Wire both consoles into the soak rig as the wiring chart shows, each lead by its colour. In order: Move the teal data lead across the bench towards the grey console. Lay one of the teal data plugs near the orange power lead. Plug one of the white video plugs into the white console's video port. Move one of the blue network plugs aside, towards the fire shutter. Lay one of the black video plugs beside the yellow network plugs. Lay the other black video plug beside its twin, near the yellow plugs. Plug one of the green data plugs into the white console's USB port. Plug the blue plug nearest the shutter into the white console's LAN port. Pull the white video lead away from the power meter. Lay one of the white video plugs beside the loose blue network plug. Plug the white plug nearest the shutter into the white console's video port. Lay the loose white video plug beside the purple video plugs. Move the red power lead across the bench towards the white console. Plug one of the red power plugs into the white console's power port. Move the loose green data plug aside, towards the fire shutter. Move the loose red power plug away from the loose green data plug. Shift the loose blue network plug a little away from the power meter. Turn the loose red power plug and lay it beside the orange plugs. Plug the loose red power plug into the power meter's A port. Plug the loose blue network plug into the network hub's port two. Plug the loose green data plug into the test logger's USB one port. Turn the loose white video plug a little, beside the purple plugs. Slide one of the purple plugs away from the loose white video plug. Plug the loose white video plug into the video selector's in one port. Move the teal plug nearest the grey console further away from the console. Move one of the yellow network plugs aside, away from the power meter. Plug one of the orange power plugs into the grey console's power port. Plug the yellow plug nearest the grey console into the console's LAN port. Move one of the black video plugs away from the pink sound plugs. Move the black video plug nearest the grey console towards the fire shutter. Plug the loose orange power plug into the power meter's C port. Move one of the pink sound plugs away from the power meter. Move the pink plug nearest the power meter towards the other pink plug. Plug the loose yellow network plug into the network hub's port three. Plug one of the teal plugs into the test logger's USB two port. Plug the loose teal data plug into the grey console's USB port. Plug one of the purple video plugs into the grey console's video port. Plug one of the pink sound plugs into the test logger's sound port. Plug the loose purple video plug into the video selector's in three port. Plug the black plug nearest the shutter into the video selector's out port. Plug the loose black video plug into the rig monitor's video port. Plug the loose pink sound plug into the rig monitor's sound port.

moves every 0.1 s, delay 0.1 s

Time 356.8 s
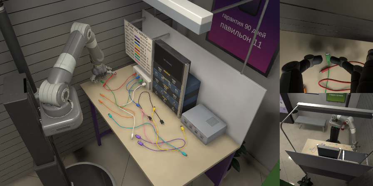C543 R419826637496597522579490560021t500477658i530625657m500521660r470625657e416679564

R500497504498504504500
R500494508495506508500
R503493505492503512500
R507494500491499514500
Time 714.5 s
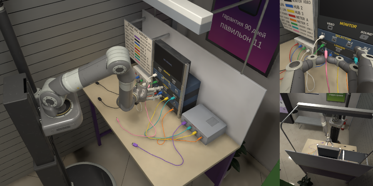C543 R512779557552534578584492447002t500485658i530595677m500511661r470594676e475661473

R504504500495519503500
R502504498495519503500
R502506498494518503500
R506508501494517504500
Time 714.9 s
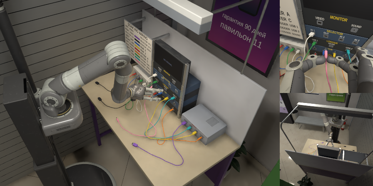C543 R514780556570542558567491426002t500485658i530595677m500511661r470594676e474659481

R511511505492516507500
R517514509491513510500
R522517513491509512500
R527519516491504514500
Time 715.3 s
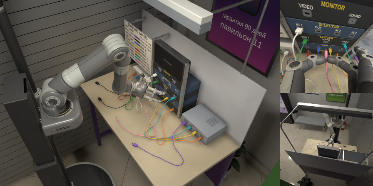C543 R521786559574556538552489415002t500485658i530595677m500511661r470594676e471657492

R526517518492501512500
R522514515
R514509510498500502500
R506505503
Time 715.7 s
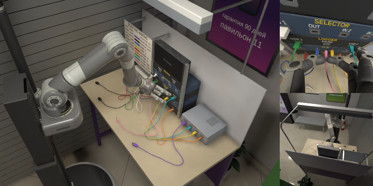C543 R531794566567568531551489415002t500485658i530595677m500511661r470594676e470659500

R501500500
Rt500507496i500499500m500488493
Rt500505498m500492496r500499500
R501500500t500505497
